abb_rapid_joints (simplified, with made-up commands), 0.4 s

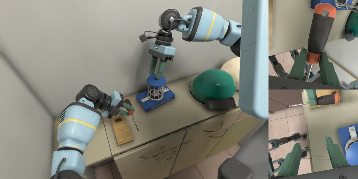R joints 128 13 -90 62 -53 90 -25, 530 -2 304, -17 40 -90, 96 -15 -24, 46. L joints 105 38 -86 73 131 -82 18, 533 141 154, -27 -66 -70, -14 -69 71, 25. Torso joints 469. Base. Camera 176 323 690, 61 -37 -71, -57 -82 -6
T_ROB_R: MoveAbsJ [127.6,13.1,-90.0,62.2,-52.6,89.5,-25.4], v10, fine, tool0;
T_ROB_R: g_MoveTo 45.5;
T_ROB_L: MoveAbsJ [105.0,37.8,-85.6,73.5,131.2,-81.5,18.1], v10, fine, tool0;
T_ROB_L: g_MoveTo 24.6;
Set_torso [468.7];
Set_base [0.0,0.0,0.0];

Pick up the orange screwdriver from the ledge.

T_ROB_R: MoveAbsJ [127.5,13.1,-90.1,62.3,-52.6,89.5,-25.4], v10, fine, tool0;
T_ROB_L: MoveAbsJ [97.4,37.7,-74.8,78.7,133.6,-75.4,-18.0], v150, fine, tool0;
T_ROB_L: g_MoveTo 0.2;
